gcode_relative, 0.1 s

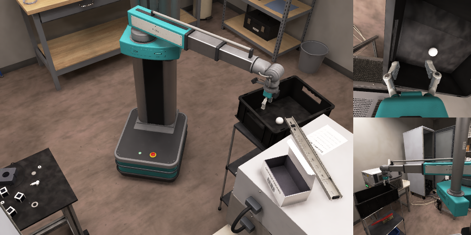R 421 709 312, -1 0 -100, -86 52 1, 54. Camera 1704 475 1433, -70 -12 -70, -17 99 0

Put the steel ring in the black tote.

G91 G1 X11.5 Y-20.9 Z-0.1 A-0.2 B0.0 C-1.9 S53.7
